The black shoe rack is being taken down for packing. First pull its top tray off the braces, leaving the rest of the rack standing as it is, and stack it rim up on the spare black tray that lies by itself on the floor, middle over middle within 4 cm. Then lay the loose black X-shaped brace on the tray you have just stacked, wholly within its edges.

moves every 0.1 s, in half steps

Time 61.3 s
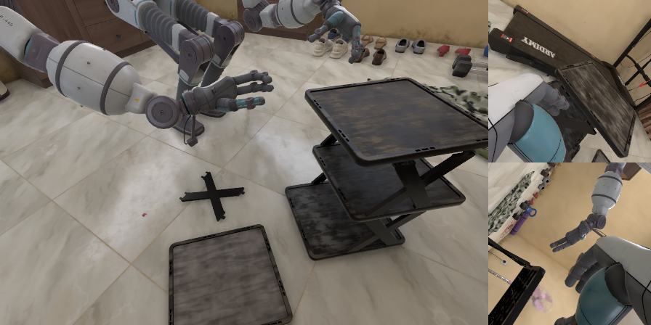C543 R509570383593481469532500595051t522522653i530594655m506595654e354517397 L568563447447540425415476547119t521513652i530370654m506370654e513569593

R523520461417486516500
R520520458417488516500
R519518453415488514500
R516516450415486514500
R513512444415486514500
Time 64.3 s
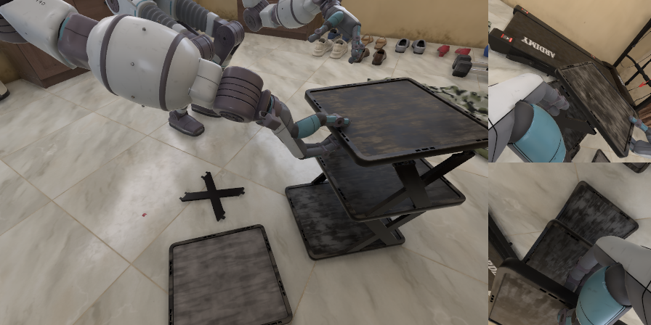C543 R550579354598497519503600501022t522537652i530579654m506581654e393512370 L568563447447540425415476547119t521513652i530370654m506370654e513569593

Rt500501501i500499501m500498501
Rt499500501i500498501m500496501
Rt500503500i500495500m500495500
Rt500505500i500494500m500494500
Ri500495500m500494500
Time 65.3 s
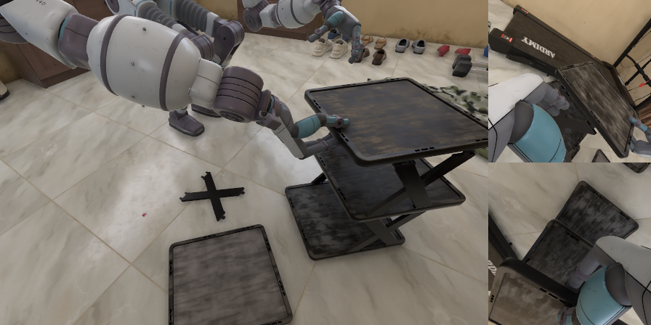C543 R551579354598497519503600501008t521537653i530566655m506566655e393512370 L568563447447540425415476547119t521513652i530370654m506370654e513569593

Rt501516496i500491496m500496497
Rt502526492i499486493m500493496
Rt503529489i499482491m500492496
Rt502526490i499481491
R500500500m501494497
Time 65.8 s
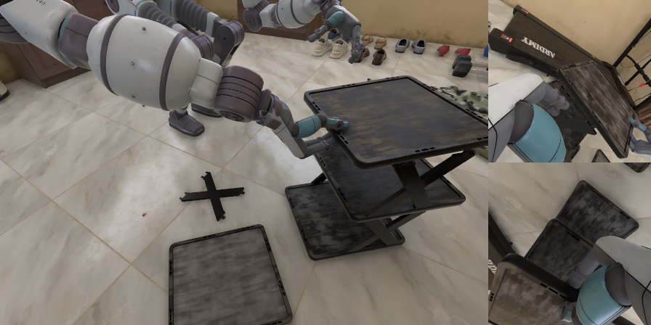C543 R551579354598496519503600501000t526544652i533562653m506562652e393512370 L568563447447540425415476547119t521513652i530370654m506370654e513569593

R498498499i499483493
R501492498t495526490i493486494
R502480499t500527490i493491496m500489495
R500476500
R500470500t503523492m501490495
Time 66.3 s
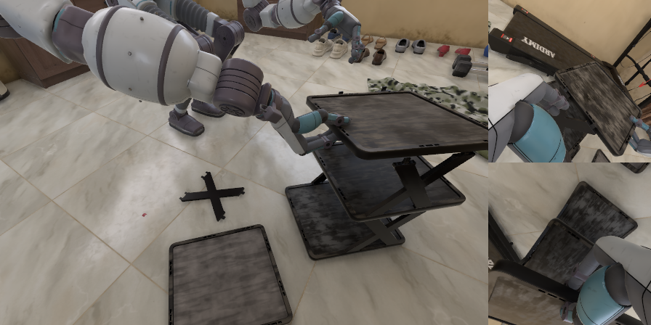C543 R550575354598497519502600501000t521544652i531560653m505564653e392510368 L568563447447540425415476547119t521513652i530370654m506370654e513569593

R500464500t503522492
R502460501t503519494i499491496m501492496
R500462500501500496500t503522492i498489495m500491495
R501468502t504525491i498487494m500490495
R499476502t504526490i499486493
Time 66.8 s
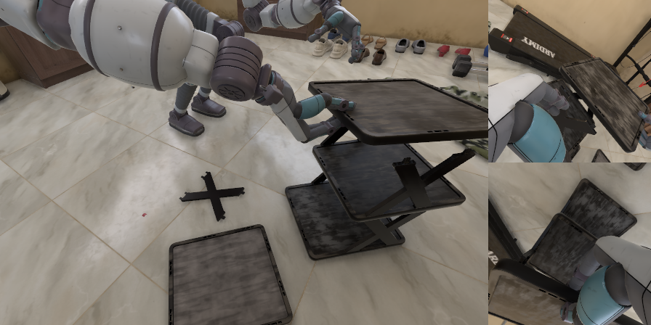C543 R551566354598497519503600501000t520544652i528561653m505564653e391504367 L568563447447540425415476547119t521513652i530370654m506370654e513569593

R500486500m501490495
hold
Ri498487494
hold
Re503494497
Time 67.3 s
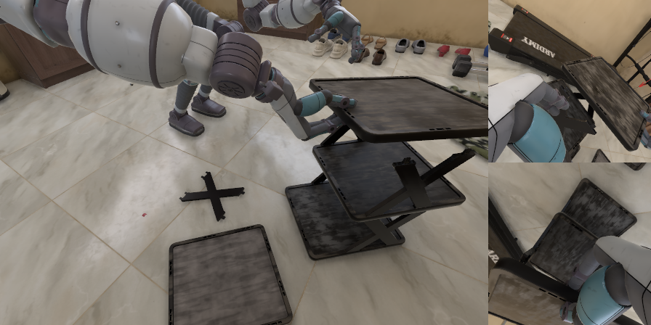C543 R550565354598496519503600501000t521544652i530561653m506564653e390503366 L568563447447540425415476547119t521513652i530370654m506370654e513569593

Re507482489
Re508474486
Re510472486
Re510472486
Rt505526490m501489494e512474487
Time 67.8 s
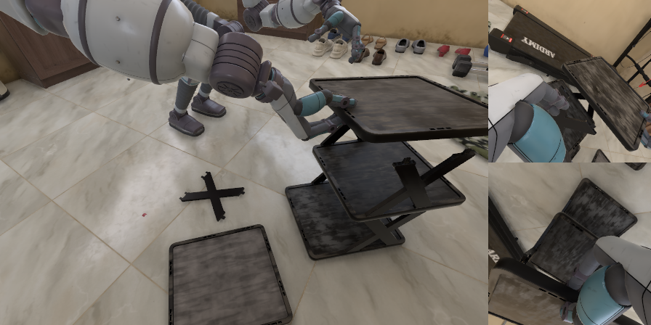C543 R550565354598496519504600501000t521544652i530561653m506564653e392497363 L568563447447540425415476547119t521513652i530370654m506370654e513569593

Re509476488
Re509476490
Re511478491
Re511478491
hold
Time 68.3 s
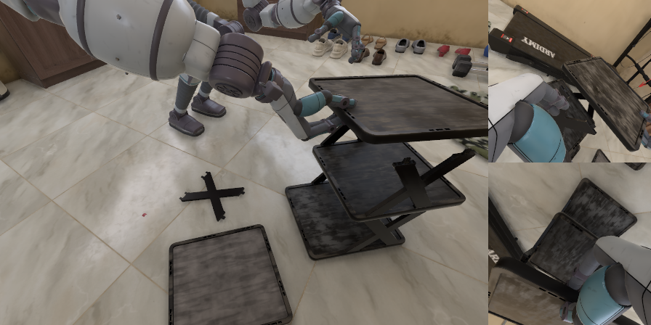C543 R550565354598496519504600501000t521544652i530561653m505563653e395490360 L568563447447540425415476547119t521513652i530370654m506370654e513569593

Re508482492
hold
Re511478491
hold
Re510480492
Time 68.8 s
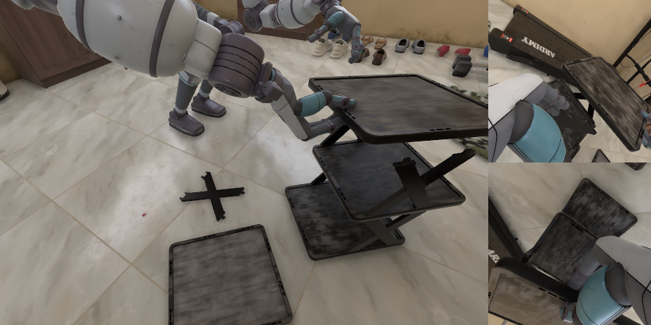C543 R550565354598496519504600501000t521544652i530561653m505563653e397485358 L568563447447540425415476547119t521513652i530370654m506370654e513570593

hold
Re510484494
L500500500
R502498501e510484494
Ri499487494m501489493
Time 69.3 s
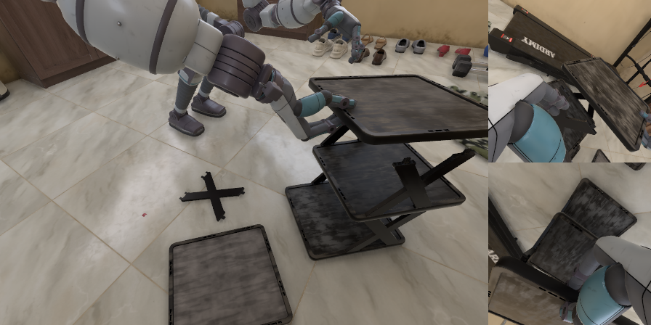C543 R550565354598496519504600501000t521544652i530561653m505563653e400480356 L568563447447540425415476547119t521513652i530370654m506370654e513569593

hold
Re507488496
hold
hold
R487500501502504501500e496486499
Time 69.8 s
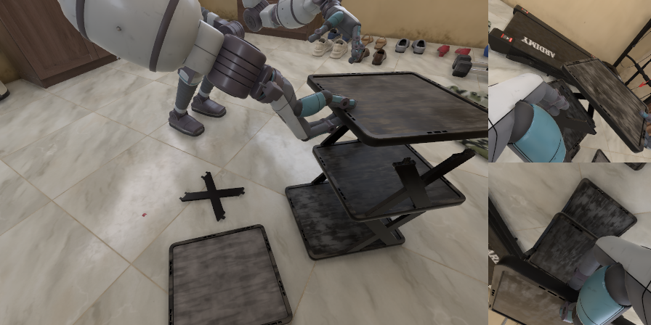C543 R550565354598496519504600501000t521544652i529561653m504562652e402478355 L568563447447540425415476547119t521513652i530370654m506370654e513569593

R472498496502508499500
R446494493502516499500
R421498493504524499500
R403492490505532497500
R389492488505536497500
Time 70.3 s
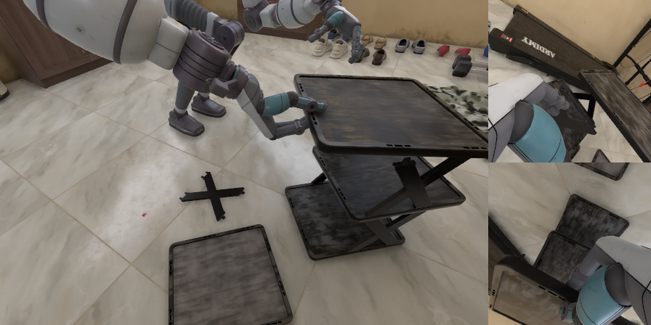C543 R531565351600496498504600503000t522544652i529561653m504562652e389473358 L568563447447539425415476547119t521513652i530370654m506370654e513569593

R383492487506538500500
R385488487507538498500
R387490488507538498500t503526490i500488494m503489494
R387492488507538498500 L500500500
R389492488505540497500e446458529 Le501500498
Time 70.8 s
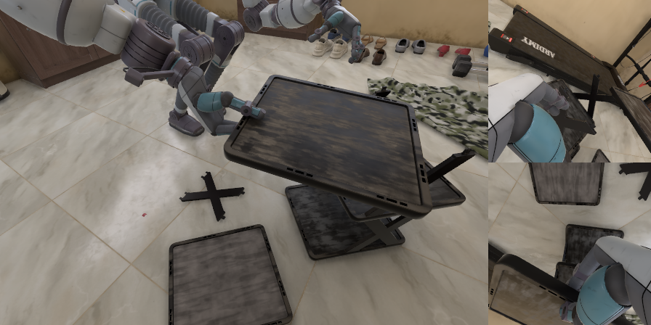C543 R500564345593498464505600507000t522544652i529561653m508563652e368462367 L568563447447539425415476547119t521513652i530370654m506370654e513569593

R387494488505540497500e448462531
R380494486505542497500e447464535
R380496486507540498500e451460534
R394500485505538497500e468466524
R400508487504536499500
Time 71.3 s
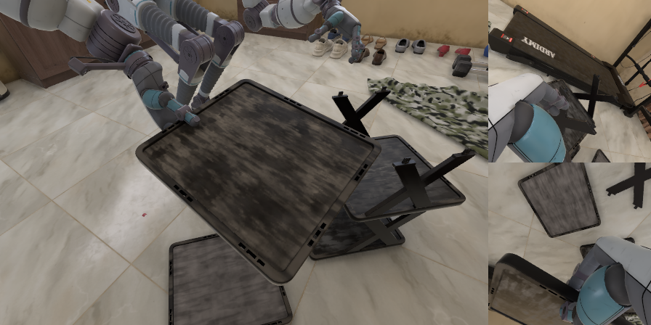C543 R469563341575500434509599510000t521545652i529562653m508563652e356452375 L568563447447540425415476547119t521513652i530370654m506370654e513569593

R415522491504534499500
R433538494504532499500
R459562499504528499500
R478580504504524501500
R497600510502520501500
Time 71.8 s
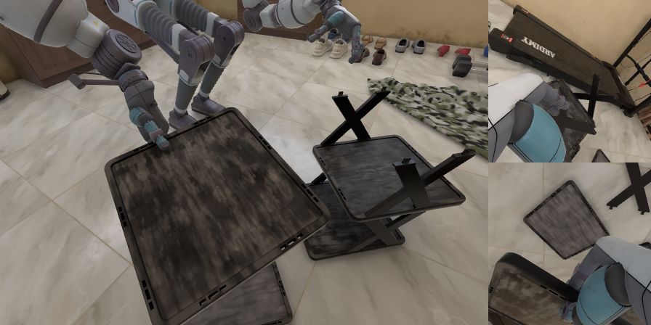C543 R455578339556504417511599512000t521545652i529562653m508563652e359456372 L568563447447540425415476547119t521513652i530370654m506370654e513570593

R511612513502518501500
R519620515504518501500
R520620516504518501500e593602465
R521620514504516501500
R523618513503516503500
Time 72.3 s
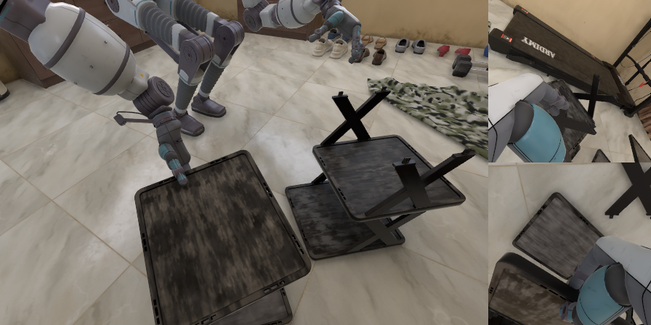C543 R459609342542506410512598513000t521545652i529562653m508563652e381481363 L568563447447540425415476547119t521513652i530370654m506370654e513569593

R519620514505516504500
R519620514506516502500e582596502
R518616509506516502500e580592510
R518610509506512502500e572586516
R511598507504508501500
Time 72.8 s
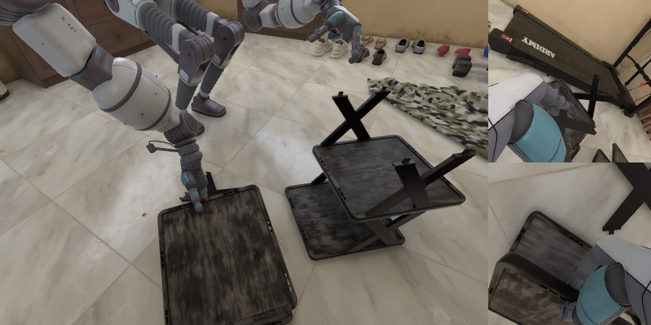C543 R463640344531511405512598515000t521545652i529562653m508563652e401505364 L568563447447540425415476547119t521513652i530370654m506370654e513569593

R505582505502504501500
R503558503t504525490i500488495m499488493
R502536501
R500516500
hold
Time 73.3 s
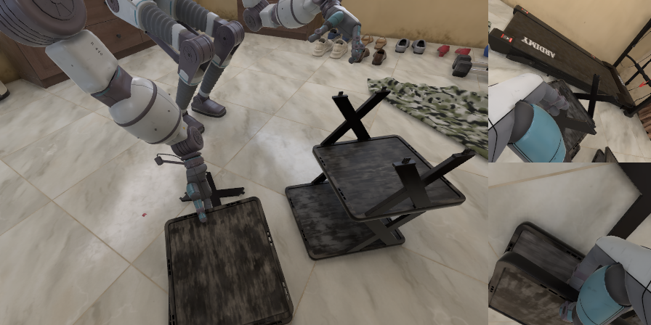C543 R464651345529512405512598516000t522545652i529562653m509563652e408516368 L568563447447540425415476547119t521513652i530370654m506370654e513569593

hold
hold
R500498500498500499500
hold
R500504500498500501500
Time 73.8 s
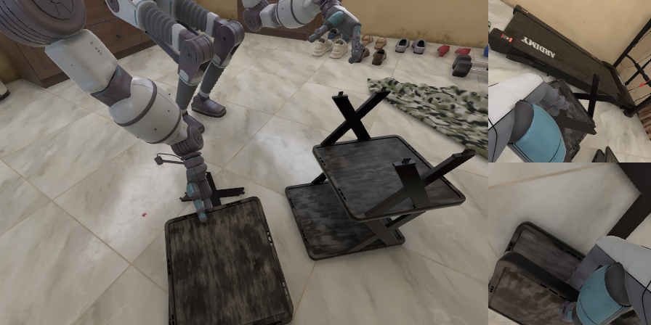C543 R463651345529512405512598516000t522545652i529562653m509563652e408516368 L568563447447540425415476547119t521513652i530370654m506370654e513569593

R501510496495500505500
R500520494491500510500
R500530494489500516500m498487492e536530512
R501534496492500514500
R503534497
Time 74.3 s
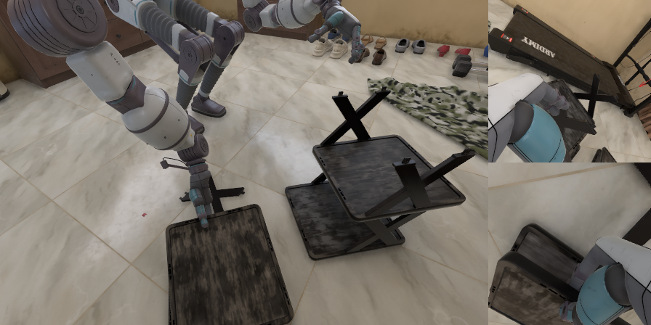C543 R464658343529509405501599510000t522545652i529562653m508562652e414522370 L568563447447540425415476547119t521513652i530370654m506370654e513569593

R499524498503502505500t502513496i500494498m499494497
R501506498513500506500t500499500i500499500m501500500
R501494496521500508500i500501500m501500500
R501496498523502506500m501501500
R500502500523502506500i500499500m501500500
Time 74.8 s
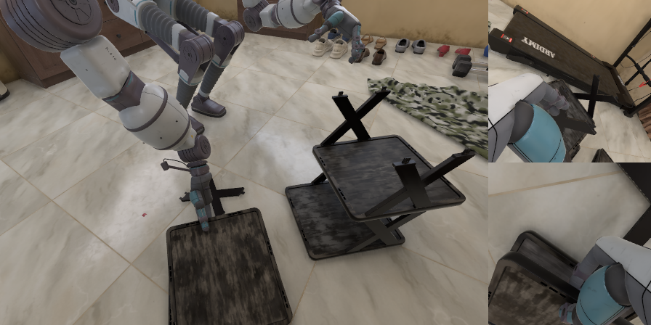C543 R464660343527524407496597524001t522543652i529565654m508564652e414519369 L568563447447540425415476547119t521513652i530370654m506370654e513569593

R501504498523500506500i500499500
R501504498525500507500t500497500i500502499m501503500
R502504494525500509500t500493500i500509499m500511501
R501508496525500509500t500497500i500506499m500507501
R503508497523502508500t500496500i500511499m500508501
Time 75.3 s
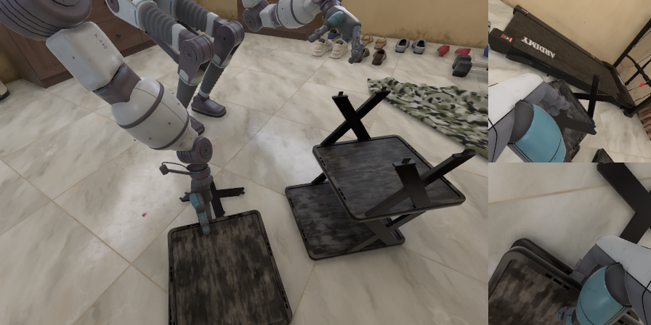C543 R464663343524546414490589544014t522538652i529573654m509572653e414512365 L568563447447540425415476547119t521513652i530370654m506370654e513569593

R501506498523502506500t500497501i501509500m498505501e521474485
R501506498525502507500t500493501i501511500m498508501
R501508496525500509500t500495501i501505501m498506501
R501510496525500509500t500493500i500506500m498508500e528482489
R502510494525502509500t500496500i500503501e525486490
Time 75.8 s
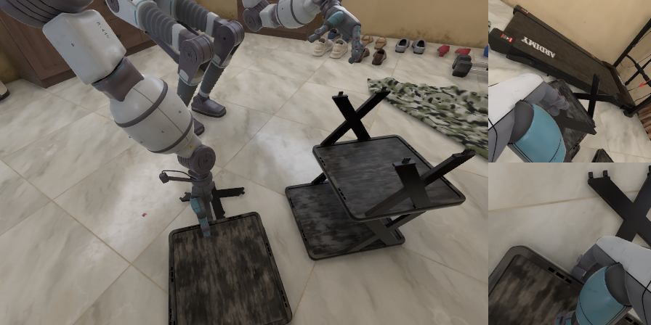C543 R464665342521562425485578560032t521531653i530586654m507582654e420506361 L568563447447540425415476547119t521513652i530370654m506370654e513569593

R501510496525502509500t500494500i500506501m499507500e529488493
R503510497523502506500i500503500m500504500e533490494
R501512498523502506500t500494500i500505500m500505500e534494497
R499514498523500508500t500496500i500502500e529500500
R501512498523500508500t500494500i500505500m500506500e515510504
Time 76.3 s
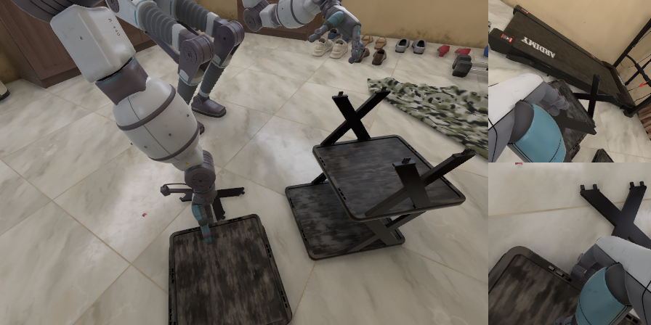C543 R464669342515579441481561577047t521523653i530591654m506591654e427505360 L568563447447540425415476547119t521513652i530370654m506370654e513569593

R501514498523502508500t500496500m500503500e500520508
R501518498523502508500t500494500i500511500m500506500
R500520506521500506500t500493500i499517501m500510501
R497518518t500495500i499520501m500513502
R492514529t500499500i499523501m500514502
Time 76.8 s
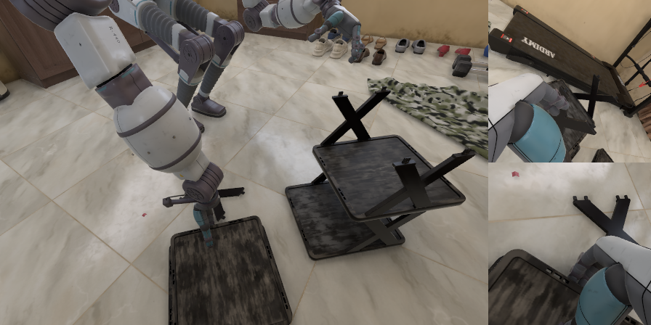C543 R464672344511588454478548585067t521514653i529602654m506601655e426509362 L568563447447540425415476547119t521513652i530370654m506370654e513569593

R492508531i500514500m500505500
R491482525t500502500i500498501m500498500
R493458527i500495501m500496500e468466487
R494438529496500499500i500493500e458448480
R495426542490500497500e456440480
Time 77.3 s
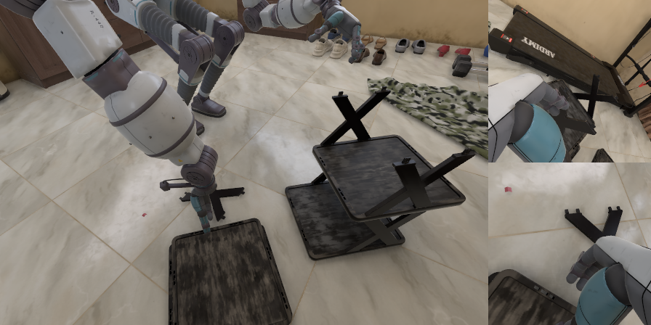C543 R462663352512587451479550584064t521516653i529601655m506600655e421502360 L568563447447540425415476547119t521513652i530370654m506370654e513569593

R497430547487500496500e447452488
R498448537488502497500e447476498
R499470520492502498500
R500488508496500499500
hold
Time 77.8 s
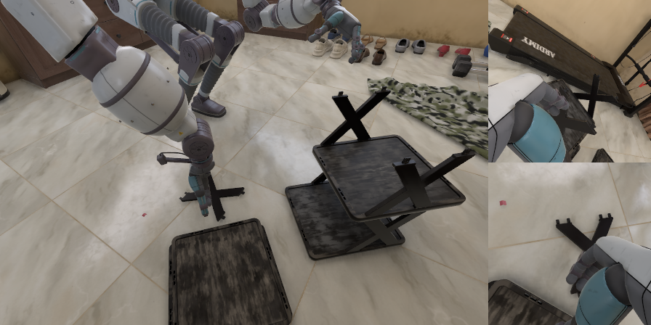C543 R462653358513582445480557580063t521516653i529600654m506600655e411495358 L568563447447540425415476547119t521513652i530370654m506370654e513569593

hold
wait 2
Rt500495501i499506502m500489496
Rt500484501i496516501m500472481
Rt501477500i494524499m502461459
Rt501480499i494521497m503469447
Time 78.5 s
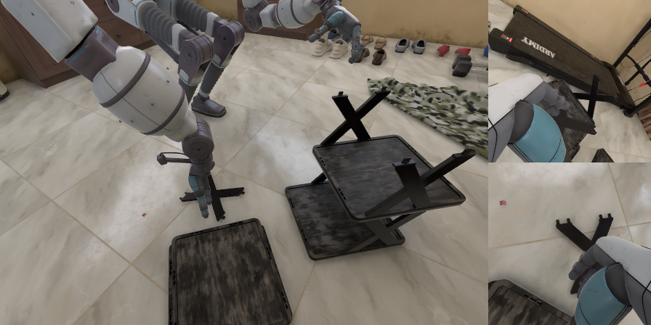C543 R462653358513582445480557580072t521501654i526617656m506570632e411495358 L568563447447540425415476547119t521513652i530370654m506370654e513569593

Rt500485497m502485466
Rt500493498
Rm500499493
hold
R499500502t500507501i500498501
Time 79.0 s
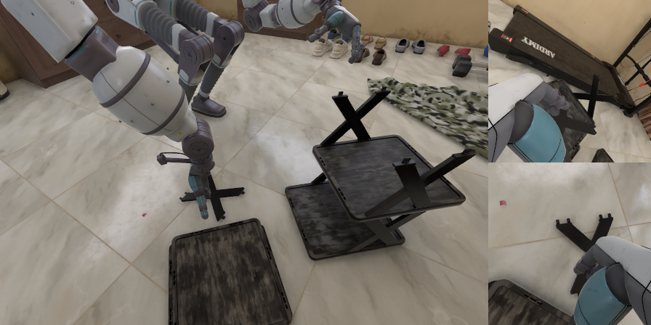C543 R462653358513582445480557580084t522487652i522629653m508554594e411495358 L568563447447540425415476547119t521513652i530370654m506370654e513569593

R500500506502502499500t500510502i500494502m500500499
R498502514506506493500t500512501i500491502
R497502524509512488500t500511500i500490501
R495504534512516485500t500510500i500490500
R495504542517518482500t499510500i499491500
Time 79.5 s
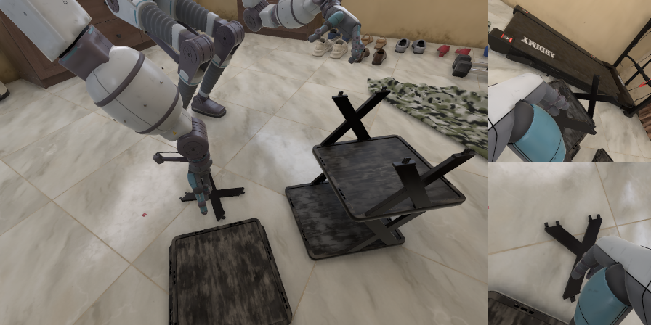C543 R461654364515585449491553584061t522503653i522616655m508554593e407495359 L568563447447540425415476547119t521513652i530370654m506370654e513569593

R493504548520520479500t500509499i499490500
R494504552521520477500t501510493i500490497
R496506551519520476500t501508492i500491494
R496506546518520480500t500502495i500496496
R497504543515518481500t499500498i500496493
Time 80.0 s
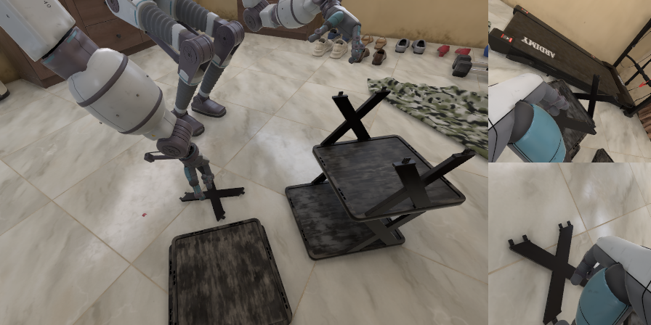C543 R460655376523589460515537592040t522517646i522601650m508554593e400495360 L568563447447540425415476547119t521513652i530370654m506370654e513569593

R496504536513514483500t500502498i500499500
R496504528510512486500t501506497i501496501m500500498
R498504522509510488500t500501498i500500499m500500501
R500502523509508488500t500501500i501497498m500500499
R496504522509508488500t500504500i501495498m500500497 L500500500
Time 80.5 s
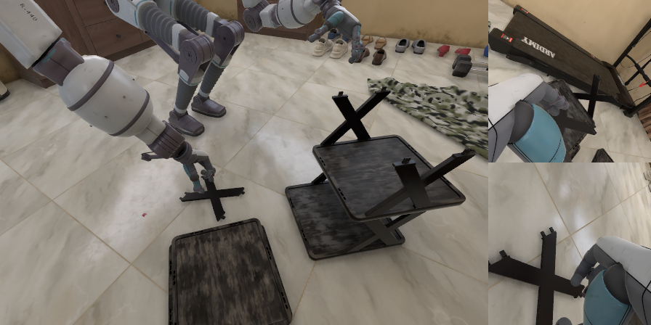C543 R460657383529589466529526592035t522520644i522597648m508554593e388501366 L568563447447540425415476547119t521513652i530370654m506370654e513569593

R499506520509510488500t501507500i501492499
R499510518509510490500t500505499i500495499m500500496
R499510518507510489500m500500496
R499512518508510488500t499492499i499508498m500500504
R497518520510512486500t500492500
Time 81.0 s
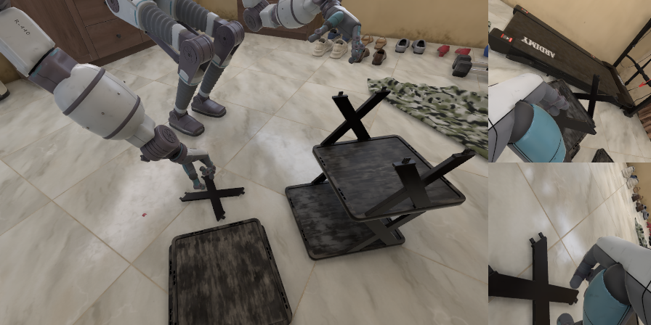C543 R460659389535589471540514591029t522524643i523592646m508554588e376509375 L568563447447540425415476547119t521513652i530370654m506370654e513569593

R497524518512514485500
R499526518512514485500
R500522516510512486500
R499520512508510488500e466544557
R496512505504508493500e476530541
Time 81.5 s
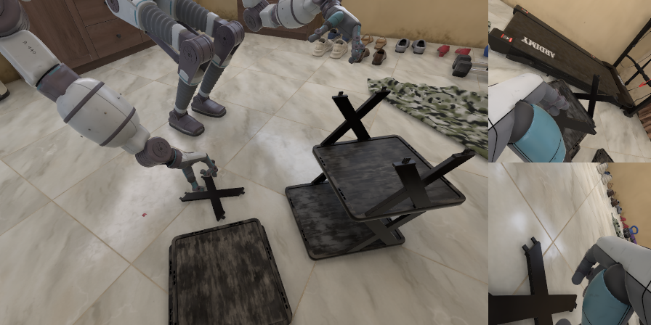C543 R459665394543587476550500586038t523518643i522599645m508554593e366521390 L568563447447540425415476547119t521513652i530370654m506370654e513569593

hold
hold
R499502502
hold
hold
R502508499t500499501i500500501
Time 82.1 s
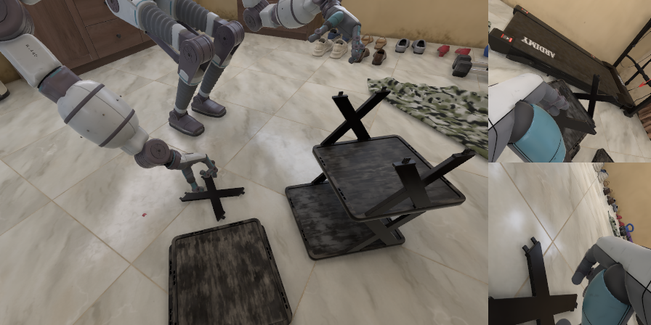C543 R459665394543587475552499586038t523518643i522599645m508554593e364522392 L568563447447540425415476547119t521513652i530370654m506370654e513569593

R507518498e504522516
R511536497e506542531
R514550495498500499500e511558542
R514552495e516558546
R511546497e517552542
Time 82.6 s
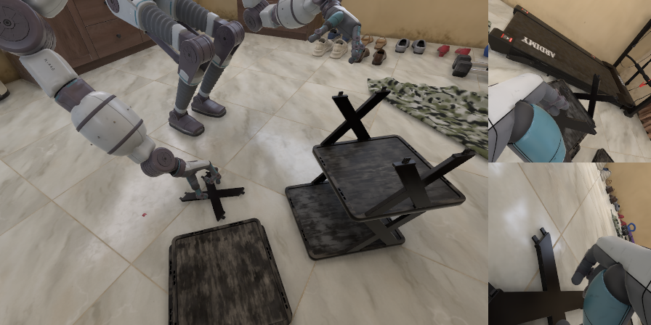C543 R462675393544586475551499586039t523517644i522599646m508554593e367533400 L568563447447540425415476547119t521513652i530370654m506370654e513569593

R505536497e514540533
R500528500e510530525
R501518498e505518518
R502514501e504516516
R502512501
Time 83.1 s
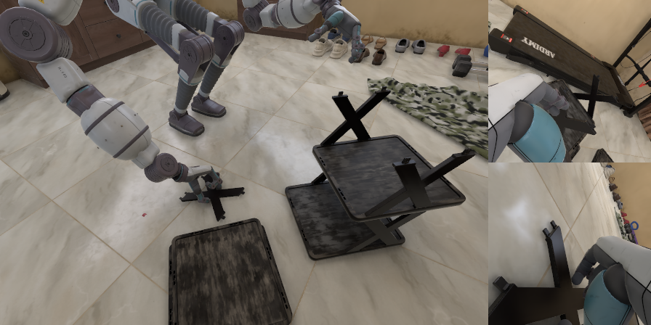C543 R462680393543586474552500585038t521518643i522599645m508554593e368539406 L568563447447539425415476547119t521513652i530370654m506370654e513569593

hold
hold
R502510501t503503494i501496494
R502508501t503507490i502493490e503512513
Rt503510491i502490491e501514519
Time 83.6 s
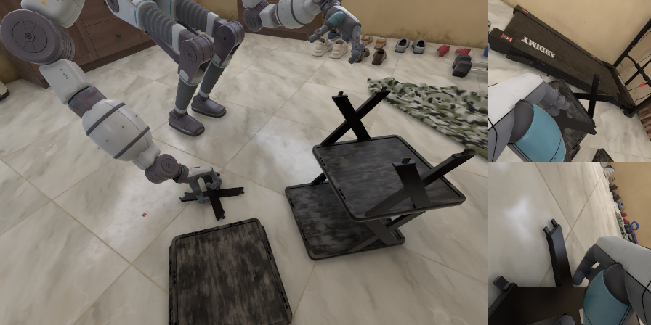C543 R462682393543587475552499586031t523522636i524594638m508554593e369541407 L568563447447540425415476547119t521513652i530370654m506370654e513569593

R502502501t501505498i501496498
Rt499501503i500497502m500500499e498508514
R501502498t500503502i501493500m500500496
R500504500t500508500i501490498e498510516
Ri501491498m500500496e498510514
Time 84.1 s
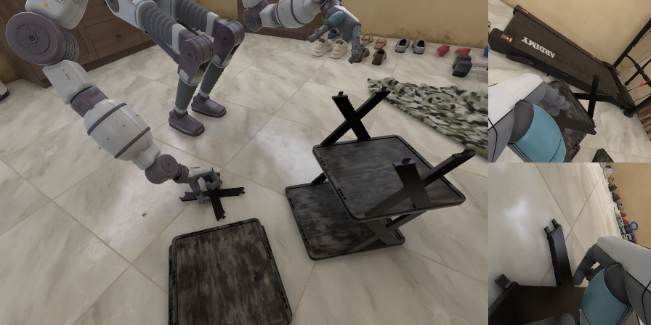C543 R462682393543587475552499585031t523523637i524594639m508555589e368543411 L568563447447540425415476547119t521513652i530370654m506370654e513569593

R500502500t501509498i502490497m500500496
R501500498m500500496
R501494498m500500496
R500486500
R500478500i501491497m500500496
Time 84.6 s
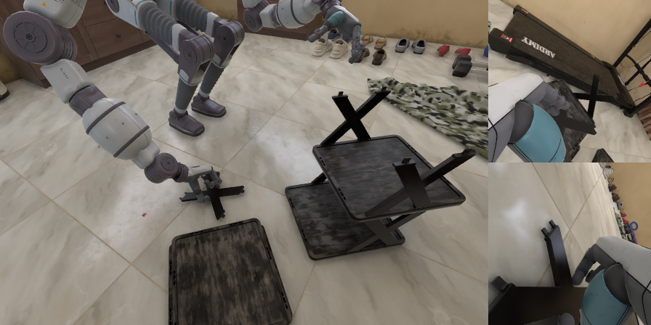C543 R462680393543587475552499586030t524523637i524593638m508555583e367542411 L568563447447540425415476547119t521513652i530370654m506370654e513569593

R500470500
R500464500t500508498m500500497
R499458502m500501498
R500452500
R502452501e482462474
